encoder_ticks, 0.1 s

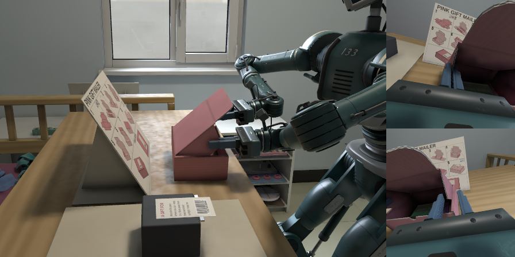R joints 75 48 -116 139 -28 -93 103, 443 -152 128, 99 5 -12, 6 -100 6, 33. L joints 79 26 -119 122 -21 -99 116, 485 68 110, 100 -6 -7, -5 -100 5, 2. Torso joints 336. Base. Camera 651 996 458, -11 -94 -31, -99 11 2
2899,2597,727,3625,1731,993,3215,33,2944,2345,693,3438,1814,924,3369,2,336,0,0,2048

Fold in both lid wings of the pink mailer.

2879,2585,730,3628,1713,952,3220,33,2943,2346,693,3436,1814,924,3371,4,336,0,0,2048
